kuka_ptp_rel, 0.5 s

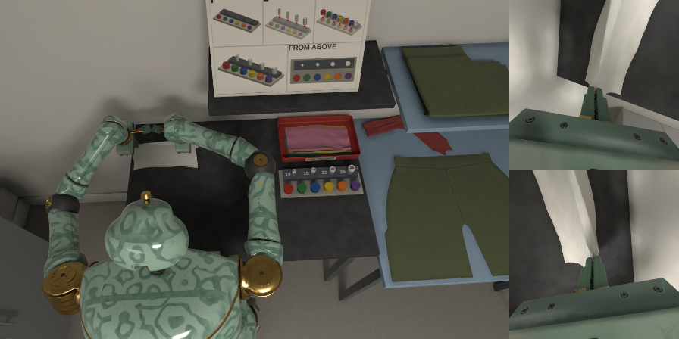R joints 109 9 -90 74 105 -100 8, 654 -10 104, 34 0 -94, 94 -1 34, 2. L joints 82 26 -47 90 98 -132 1, 656 185 105, 33 -1 -94, -94 1 -33, 3. Torso joints 173. Base. Camera -41 -211 1197, 46 -3 -89, -6 -100 0

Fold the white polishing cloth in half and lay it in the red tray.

R: PTP_REL {A1 2.82, A2 3.79, A3 -2.65, A4 14.44, A5 -15.89, A6 2.38, A7 11.79}
R: GRIP(0.0)
L: PTP_REL {A1 -4.75, A2 3.50, A3 3.07, A4 13.89, A5 -16.18, A6 8.87, A7 -2.35}
L: GRIP(5.1)
